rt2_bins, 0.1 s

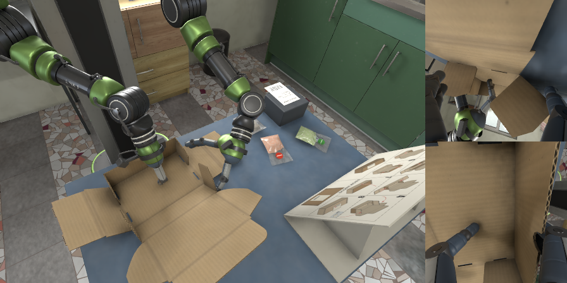R 433 -7 22, -11 -1 -99, -99 -11 11, 67, tips 0 -38 144, 12 46 147, -12 46 146. L 502 113 32, -18 -79 -59, 98 -10 -17, 126, tips 0 89 136, 12 -88 138, -12 -88 138. Base. Camera 852 -83 640, -53 36 -77, 53 85 3

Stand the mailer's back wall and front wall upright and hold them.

0 128 128 128 128 128 128 114 128 128 128 128 128 128 128 128 128 123 127 131 120 121 128 0 128 128 128 128 128 128 128 128 128 128 128 128
